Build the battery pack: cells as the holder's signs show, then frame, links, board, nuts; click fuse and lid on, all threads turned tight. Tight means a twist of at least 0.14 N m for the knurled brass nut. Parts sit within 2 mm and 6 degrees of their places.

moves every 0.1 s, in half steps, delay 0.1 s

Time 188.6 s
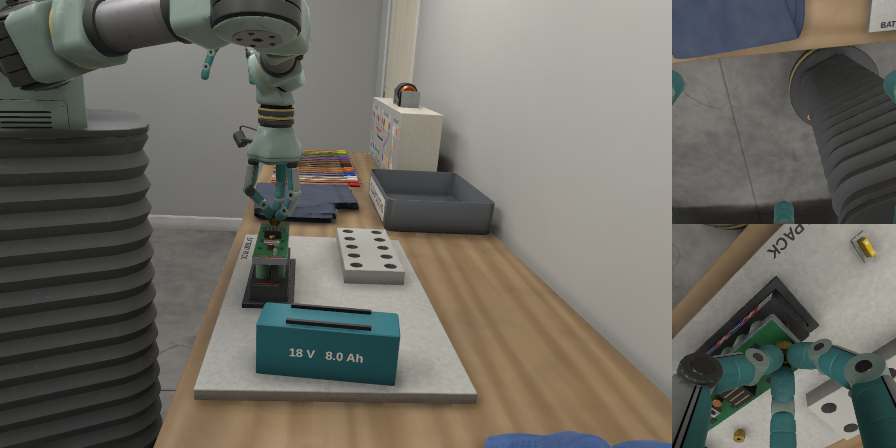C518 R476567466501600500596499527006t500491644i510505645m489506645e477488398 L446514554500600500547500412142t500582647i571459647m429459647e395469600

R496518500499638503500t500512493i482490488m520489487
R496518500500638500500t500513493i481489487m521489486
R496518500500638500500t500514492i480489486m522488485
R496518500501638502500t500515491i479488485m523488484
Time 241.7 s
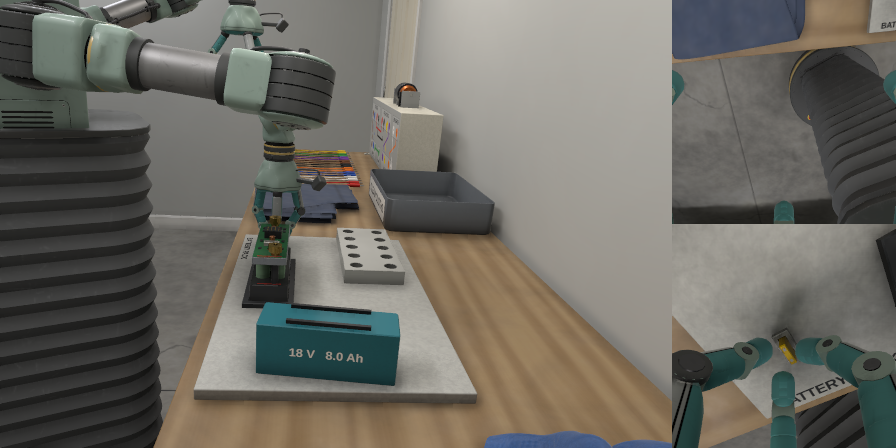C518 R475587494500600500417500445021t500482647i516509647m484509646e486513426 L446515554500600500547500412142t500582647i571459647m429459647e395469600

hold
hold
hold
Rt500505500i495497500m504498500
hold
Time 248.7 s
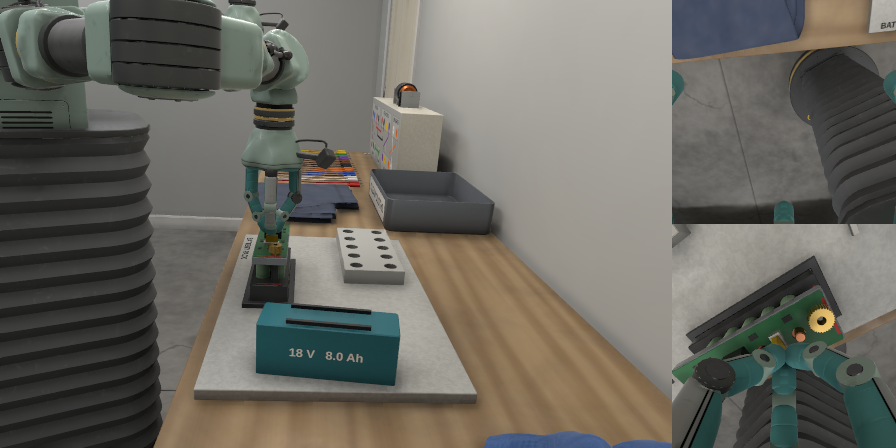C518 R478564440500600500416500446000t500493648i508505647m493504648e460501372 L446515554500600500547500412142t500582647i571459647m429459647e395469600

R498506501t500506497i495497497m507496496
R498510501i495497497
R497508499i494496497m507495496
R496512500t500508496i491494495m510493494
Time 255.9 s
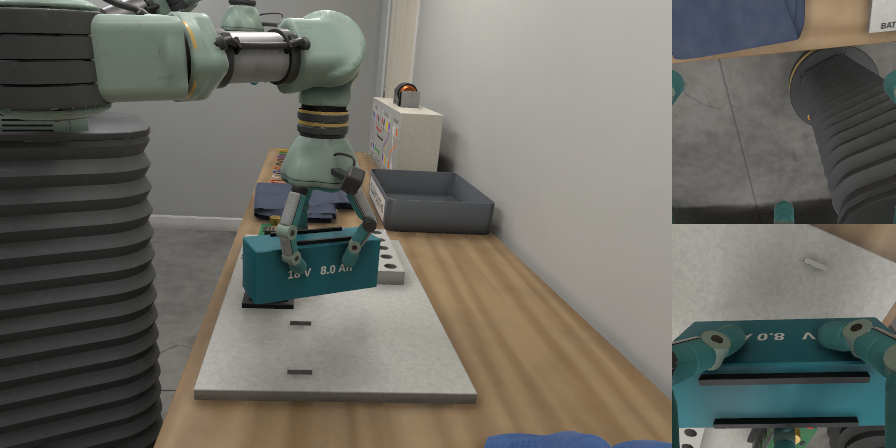C518 R496560402500600500400500508068t500461646i534516645m458524647e441505357 L446515554500600500547500412142t500582647i571459647m429459647e395470600

R476470568500454500500
R474470569501454502500i489501498
R474468569501454502500
R473468567500456500500
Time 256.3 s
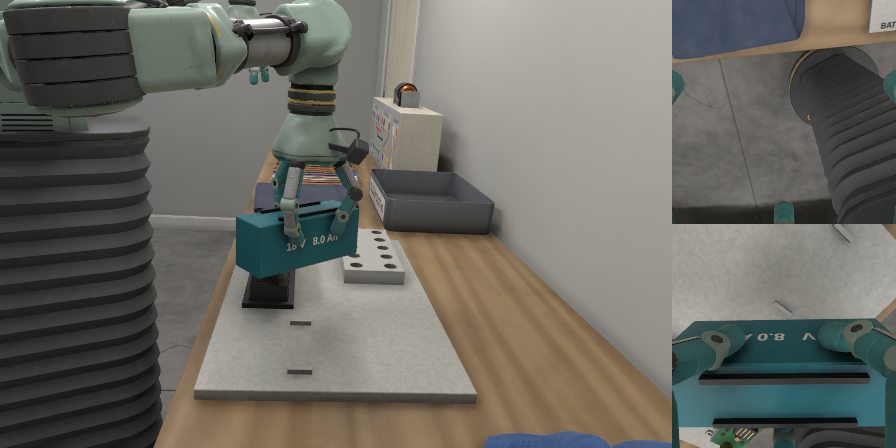C518 R492555414500600500402500478068t500461646i534516645m458524647e446504360 L446515554500600500547500412142t500582647i571459647m429459647e395470600

R475470566500454500500
R475470566500454500500i489501498m518487496e539484534
R476470568501454502500e542482535
R476468568500456500500e544480539
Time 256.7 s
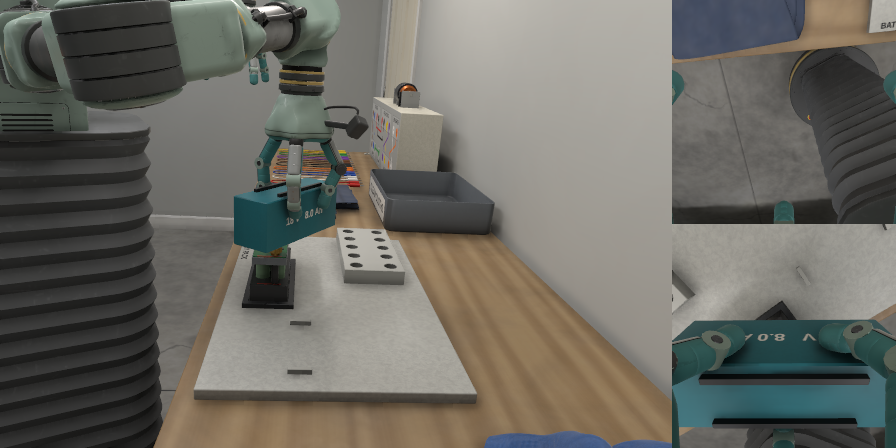C518 R488550426500600500413500451068t500461646i533517645m457524647e452503365 L446515554500600500547500412142t500582647i571459647m429459647e395470600

R474470569500456500500e542480539
R474472569500454500500e545482545
R473480567500454500500e544484548
R475494566501454502500e542488548
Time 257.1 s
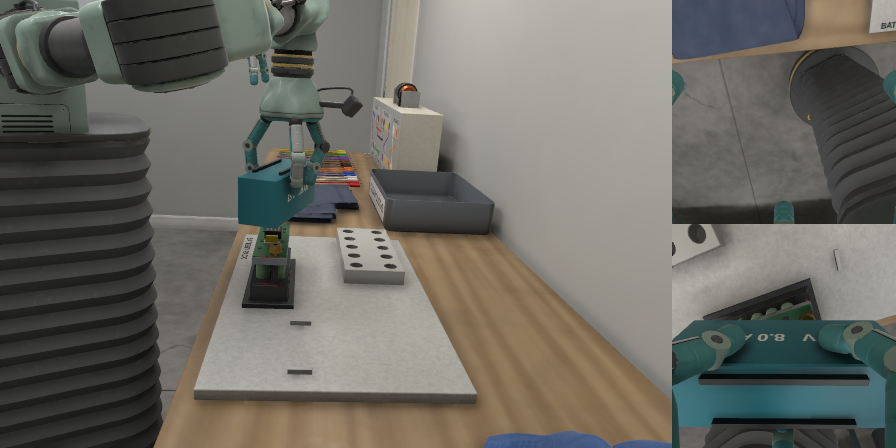C518 R484546438500600500431500428068t500461646i533517645m457524647e460499372 L446515554500600500547500412142t500582647i571459647m429459647e395470600

R477512558501458502500
R484532539500466500500
R490540521502474499500
R495534507i489502498
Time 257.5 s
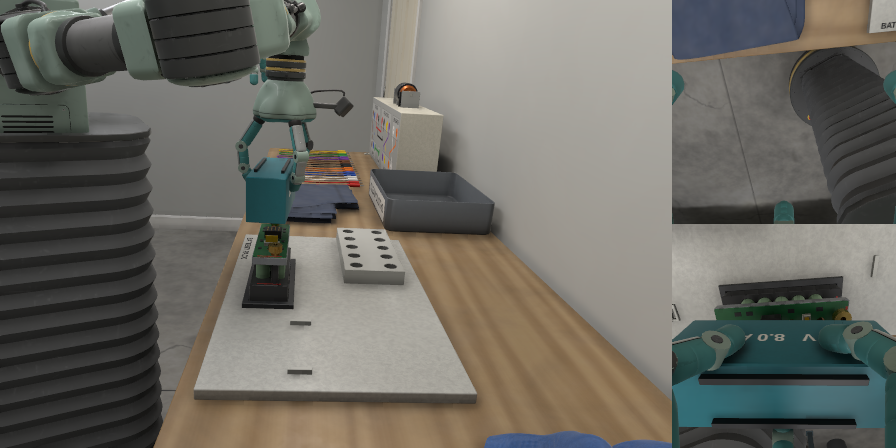C518 R481549448500600499451500413068t500461646i533517645m457524647e466498380 L446515554500600500547500412142t500582647i571459647m429459647e395470600

hold
R496500500i491496498m520490496
R496496502500500500500
R496496502
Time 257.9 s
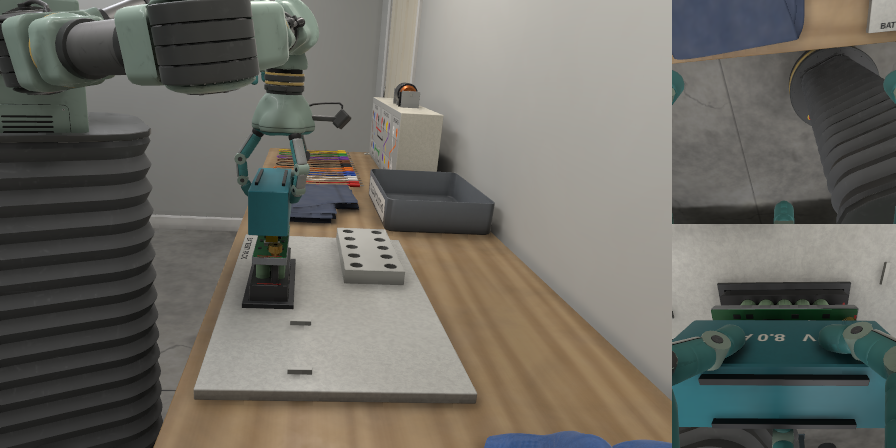C518 R480553448500600500454500411068t500461646i533516645m458524646e466500380 L446514554500600500547500412142t500582647i571459647m429459647e395470600

Ri490499498m518489497
R500498500
R502500499
R502504499i489500498m517488497
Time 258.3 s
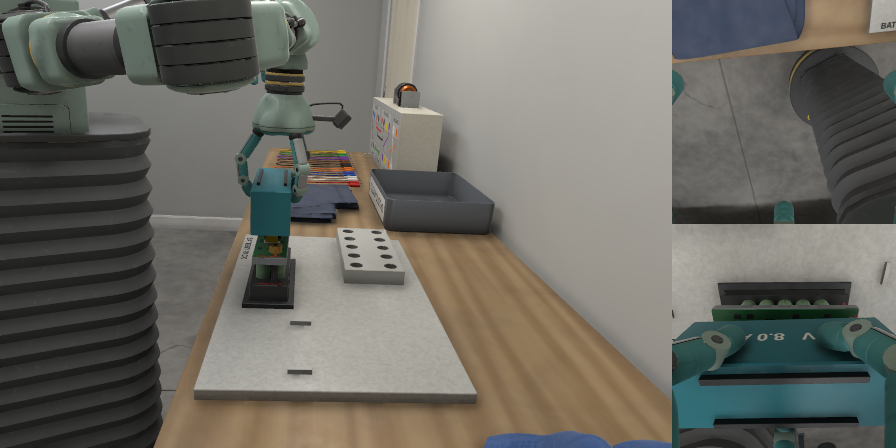C518 R481553448500600500454500411067t500461646i534515645m458525646e467500380 L446515554500600500547500412142t500582647i571459647m429459647e395470600

R500506500
R498510501
R496510502
R496510502
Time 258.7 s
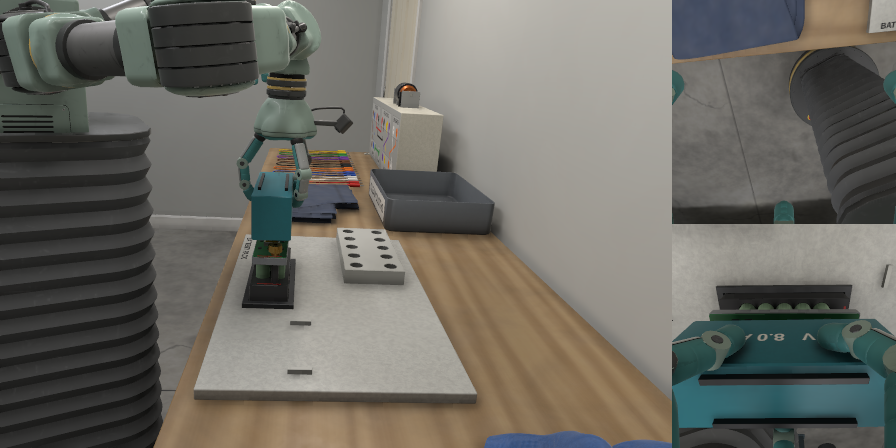C518 R481555448500600500454500411067t500461646i533516645m458524647e467500380 L446515554500600500547500412142t500582647i571459647m429459647e395470600

R496508502
R496510502i489501498m518487496
R496510500
R496510500
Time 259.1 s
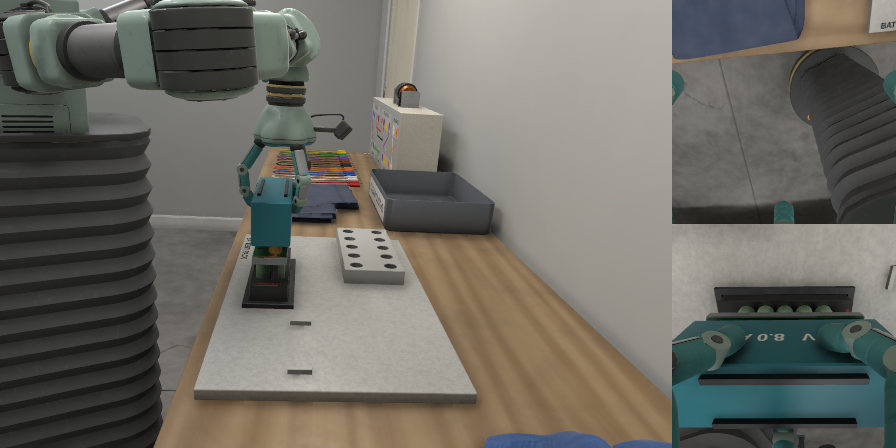C518 R481557448500600500454500411067t500461646i533516645m457524647e467501380 L446515554500600500547500412142t500582647i571459647m429459647e395470600

R497510499
R498510501
R498510501
R496510502
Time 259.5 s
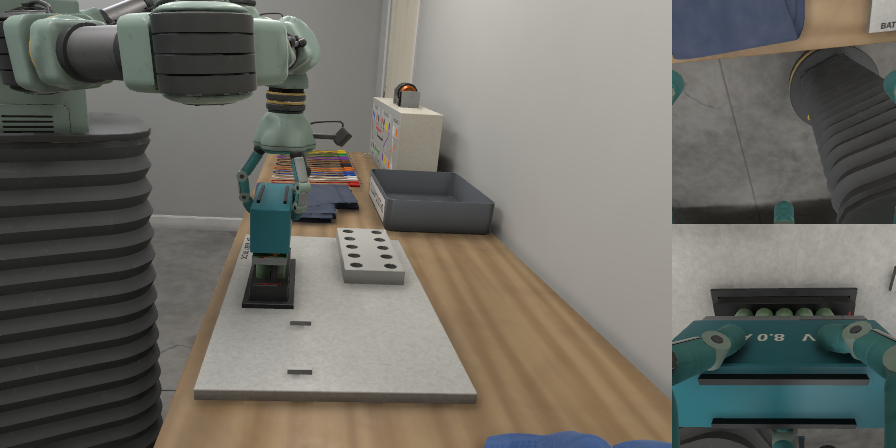C518 R481560448500600500454500411067t500461646i533516645m457524646e467502379 L446515554500600500547500412142t500582647i571459647m429459647e395470600

R496510500
R496510500
R498510501
R498510501
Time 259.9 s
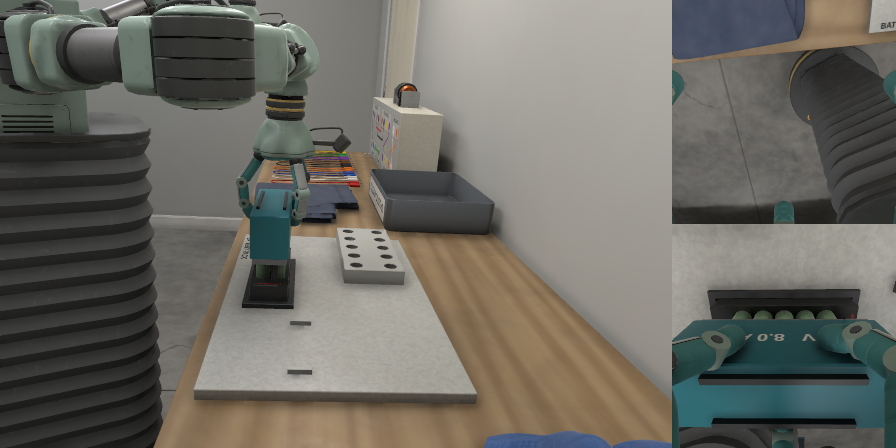C518 R481562448500600500454500411067t500461646i533516645m457524646e467503379 L446515554500600500547500412142t500582647i571459647m429459647e395470600

R498510501
R496510500
R496508500
R496508502
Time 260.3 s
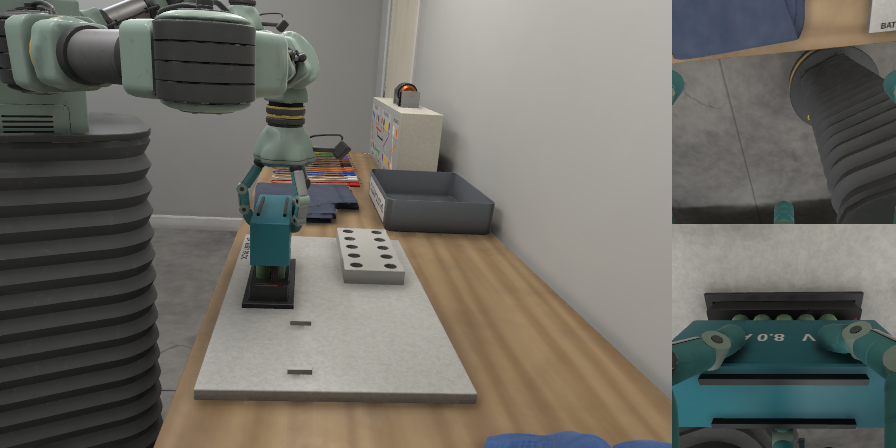C518 R481565448500600500454500411067t500461646i533516645m457524646e467504379 L446515554500600500547500412142t500582647i571459647m429459647e395470600

R496510502
R496510502
R498510501
R498510501
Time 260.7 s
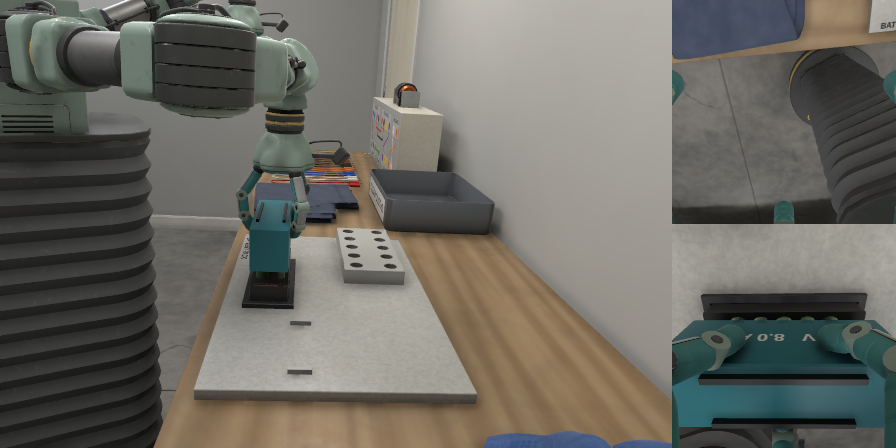C518 R481567448500600500454500411067t500461646i533516645m457524646e467505379 L446515554500600500547500412142t500582647i571459647m429459647e395470600

R498510501
R496510500
R496510500
R496510500
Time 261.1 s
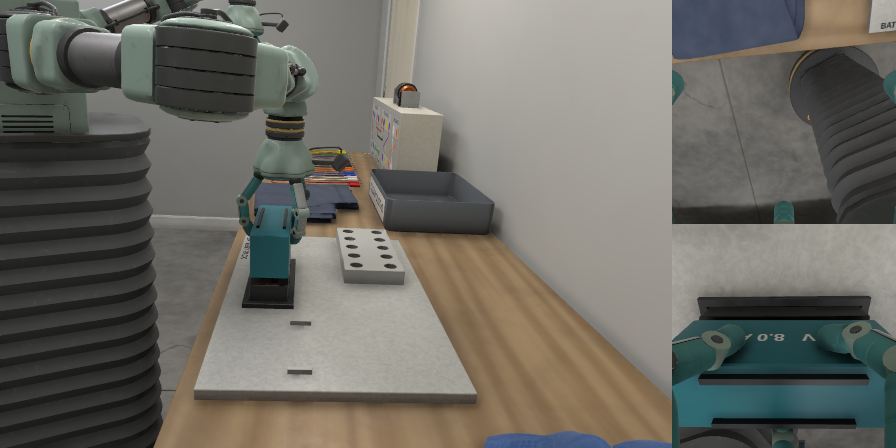C518 R481570448500600500454500411067t500461646i533516645m457524646e467506379 L446515554500600500547500412142t500582647i571459647m429459647e395470600

R498508501i489502498
R498504501
hold
Ri491497498m520490496
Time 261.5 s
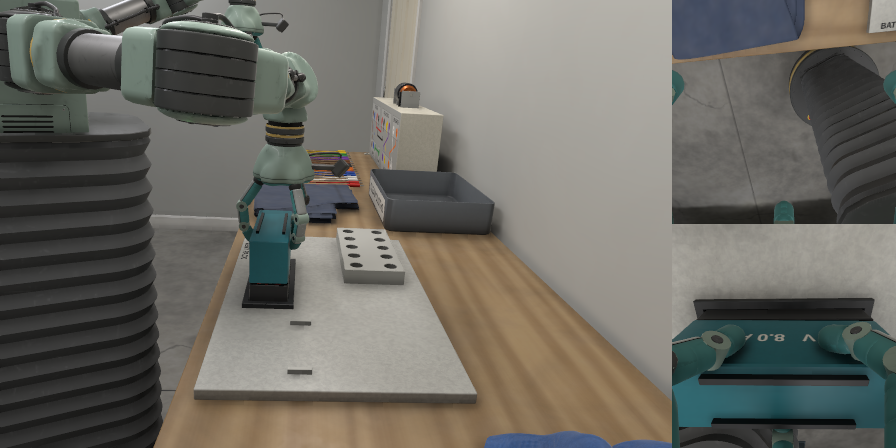C518 R481572448500600500454500411067t500461646i532517645m457523646e467507379 L446515554500600500547500412142t500582647i571459647m429459647e395470600

hold
hold
Rt500514496i483494495m527484493
Rt500520494i476490491m533480489
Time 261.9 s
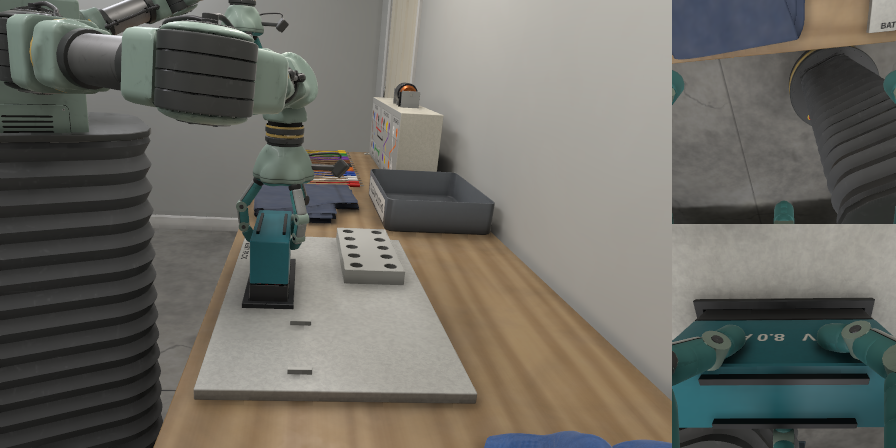C518 R481572448500600500454500411067t500461646i533516645m458524646e467507379 L446515554500600500547500412142t500582647i571459647m429459647e395470600

Rm534480489
Ri480496493m535478488
R496500500t500518494i482500495m534478489
R496504500m533477489
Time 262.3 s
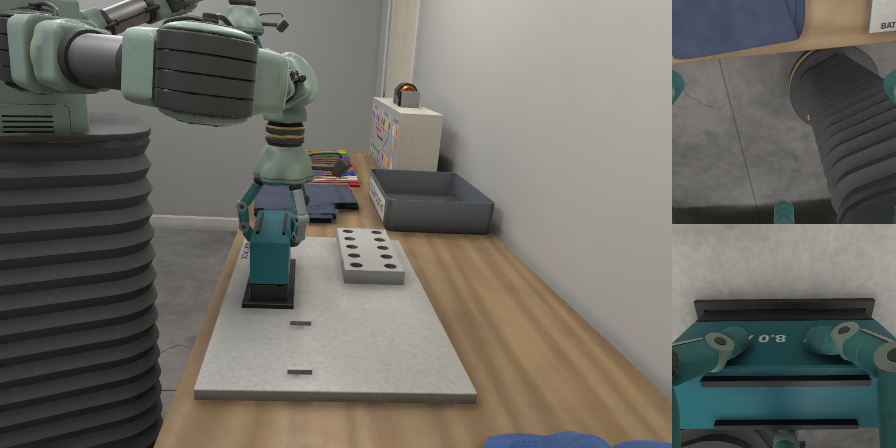C518 R481572448500600500454500411061t500464645i528510644m458525646e467507379 L446515554500600500547500412142t500582647i571459647m429459647e395470600

R496508500i482501495
R496510500
R496514500
R496518500i481502495m532476489
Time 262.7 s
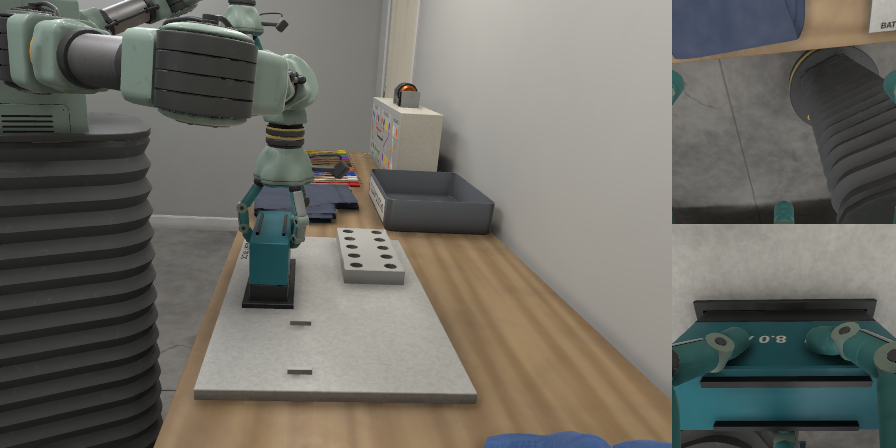C518 R481572448500600500454500411061t500464645i528510644m458525646e467508379 L446514554500600500547500412142t500582647i571459647m429459647e395470600

R496518500
Ri482495493m534480489
hold
hold
R496508497t500513496i487499496m530481492
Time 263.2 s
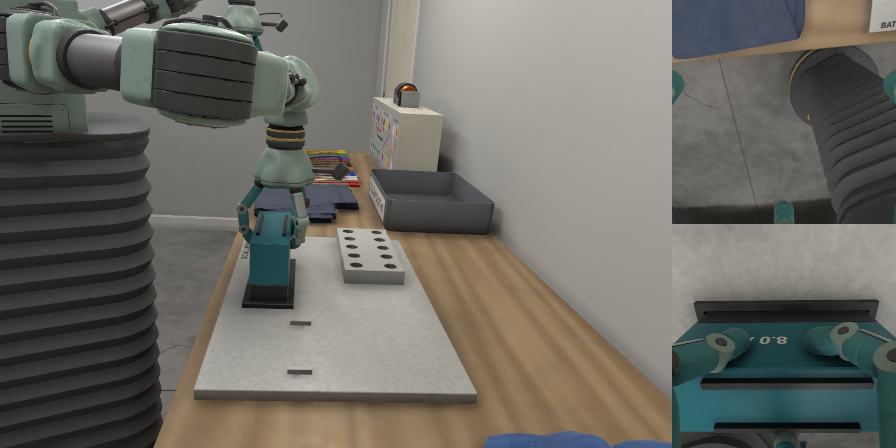C518 R481573449499600501454500411059t500465645i527509643m458526646e467508380 L446515554500600500547500412142t500582647i571459647m429459647e395470600

R496500496t500510498i490501498m527482494
R496494497t500508498i492503499m524484495
R495488498t500508498i493504499m523485496
Rt500507498i494504499m522487496
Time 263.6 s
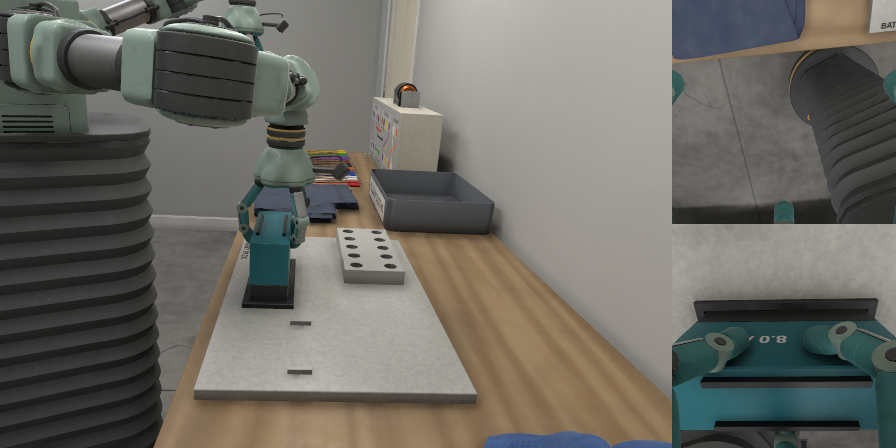C518 R481572449499600501454500411060t500464645i527508643m458526646e467508380 L446515554500600500547500412142t500582647i571459647m429459647e395470600

Ri495504499m521487496
R497490499t500507499
Rt500507499i496505500m520488497
Rm520489497
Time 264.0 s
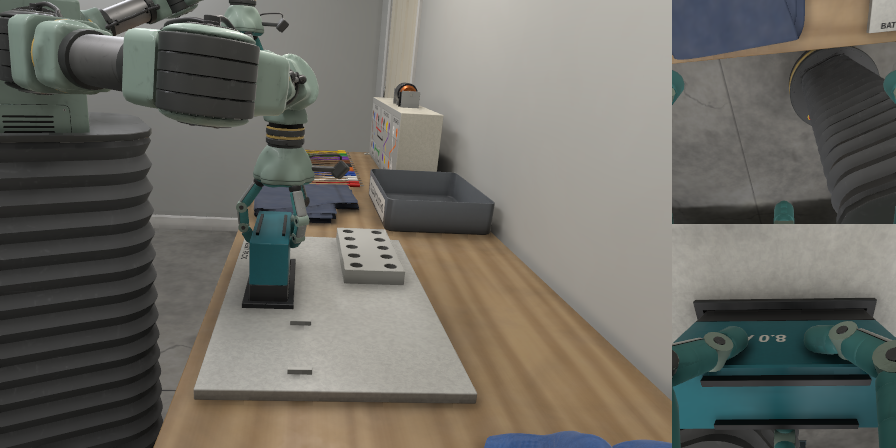C518 R481572448499600500454500411061t500463646i528509644m457525646e467508380 L446515554500600500547500412142t500582647i571459647m429459647e395470600

hold
Rt500507498m519490497
R496494500
R496498500t500505499i497502500m515492498
Rt500502500i499501500m505497500
Rt500499500i501500500m499500500
Rt500498500i502502500m498501500
Rt500497500i503503500m497502500
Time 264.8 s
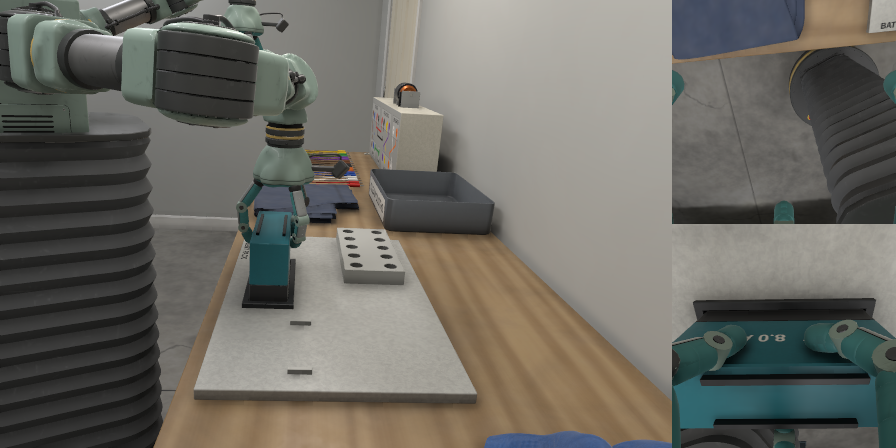C518 R481572448500600500454500411064t500461646i529508644m456526647e467508380 L446515554500600500547500412142t500582647i571459647m429459647e395470600

Rt500496500i504503500m497502500
Rt500487500i516513502m493504500
Rt500486500i514514502m495502500
Rt500490500i510512502m499500500
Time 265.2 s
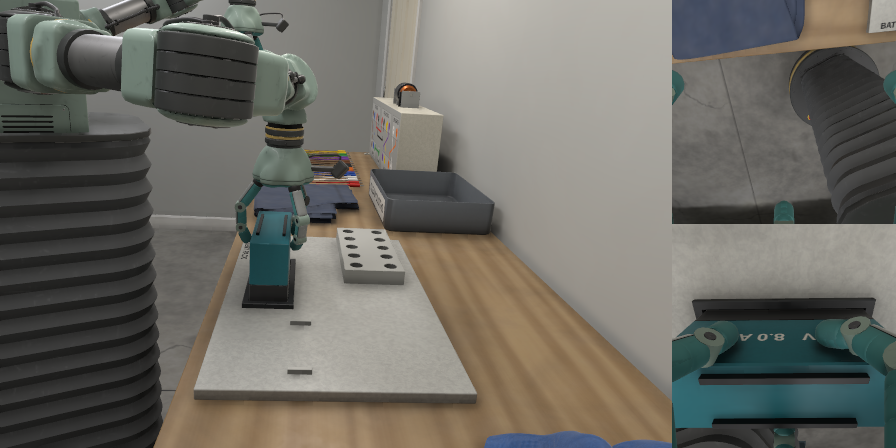C518 R481572448500600500454500411082t500452646i538516646m451529647e467508379 L446515554500600500547500412142t500582647i571459647m429459647e395470600

Rt500498500m503498500
R500492500t500496500i506506500m499500500
R498472501t500491500i510507500m494504500
R496444502m494503500
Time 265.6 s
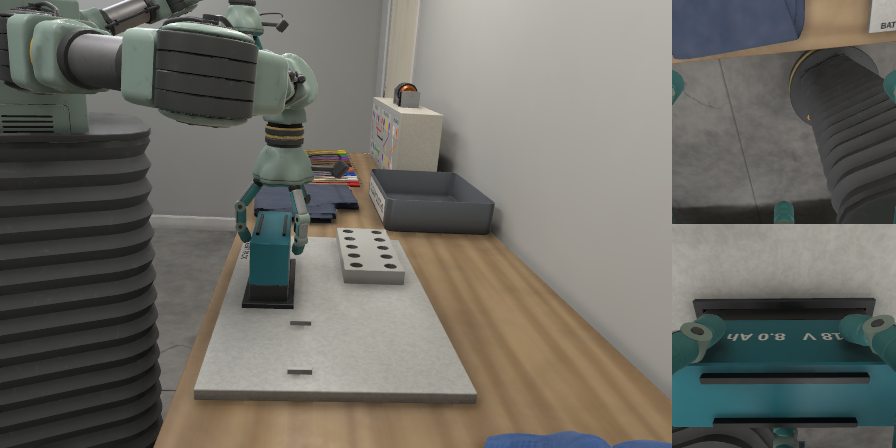C518 R481572448500600500454500411095t500445646i547526647m451528647e467508380 L446515554500600500547500412142t500582647i571459647m429459647e395470600

R487412504
R476392505
R455386509i501501500
R435394512
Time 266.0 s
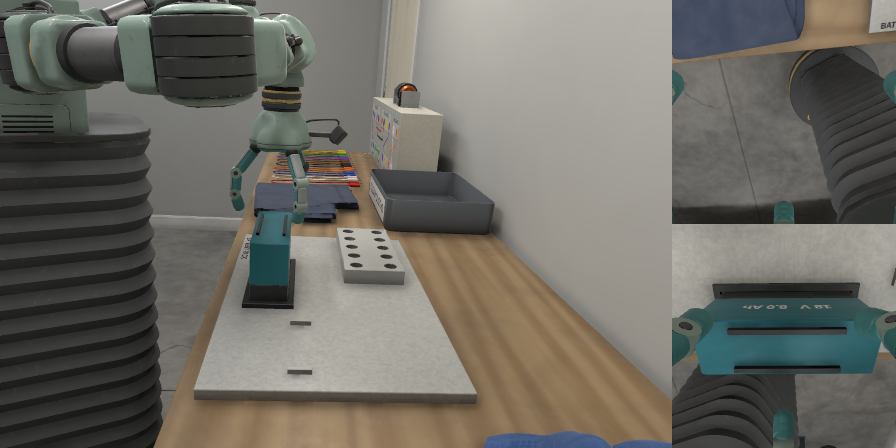C518 R479556449500600500454500411109t500437646i554531647m446531647e467503379 L446515554500600500547500412142t500582647i571459647m429459647e395470600

R421406517
R419420518
R431446514
R447472511e510476520
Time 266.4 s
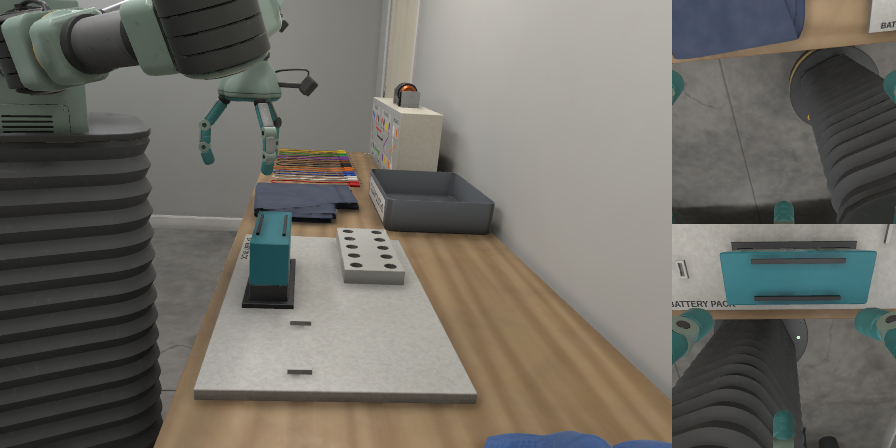C518 R466540452501600500454501411109t500437646i554531647m446531647e468495382 L446515554500600500547500412142t500582647i571459647m429459647e395470600

R470492506e506488513
hold
hold
hold
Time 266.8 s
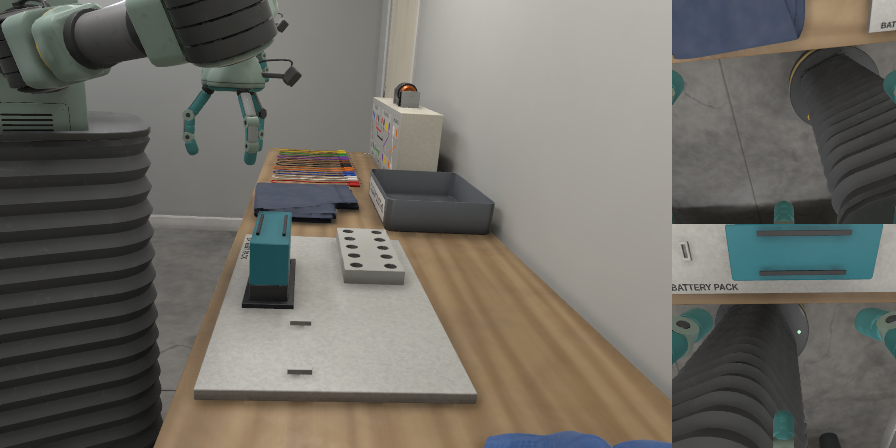C518 R461538453500600500454500411109t500437646i554531647m446531647e469492384 L446515554500600500547500412142t500582647i571459647m429459647e395470600

hold
hold
hold
hold
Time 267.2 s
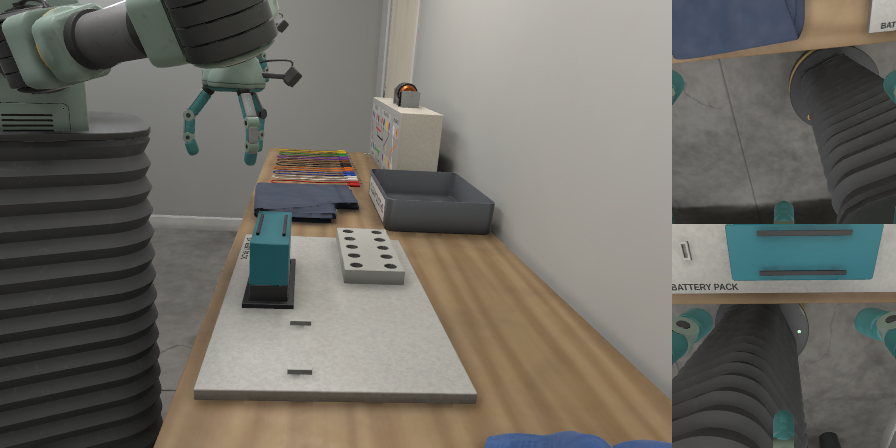C518 R461538453500600500454500411109t500437646i554531647m446531647e469493384 L446515554500600500547500412142t500582647i571459647m429459647e395470600

hold
hold
hold
hold
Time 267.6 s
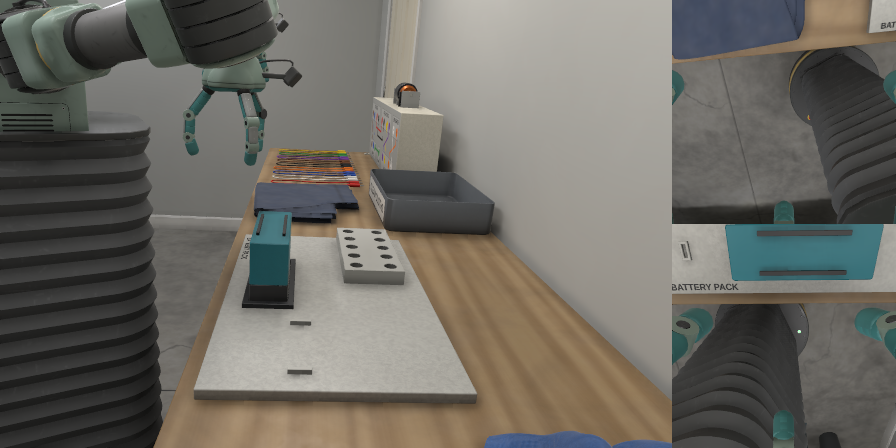C518 R461538453500600500454500411109t500437646i554531647m446531647e469493384 L446515554500600500547500412142t500582647i571459647m429459647e395470600

done
